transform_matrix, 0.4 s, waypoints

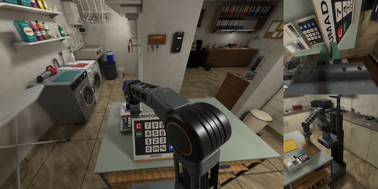R 451 160 261, -2 -1 -100, -100 2 2, 12. Base. Camera 28 158 703, 82 -7 -57, -9 -100 0
matrix: -0.015 -1.000 -0.023 0.451 -1.000 0.015 -0.012 0.160 0.012 0.023 -1.000 0.261; gripper: 0.012
base: 0.000 0.000 0.000

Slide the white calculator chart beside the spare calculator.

matrix: -0.019 -1.000 -0.006 0.464 -1.000 0.019 -0.010 0.287 0.010 0.006 -1.000 0.259; gripper: 0.000
